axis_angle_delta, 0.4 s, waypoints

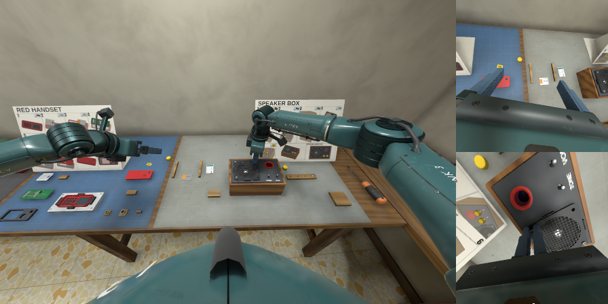R 566 -116 102, -1 1 -100, -96 26 1, 8. L 509 297 217, 67 -19 -71, -25 -97 3, 110. Base. Head 0 43. Camera 112 0 571, 73 0 -68, 0 -100 0

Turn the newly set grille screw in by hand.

right position: 0.0 0.0 0.1; rotation: -0.01 0.01 -1.00 17.2; gripper: 0.0
left position: 0.0 0.0 0.0
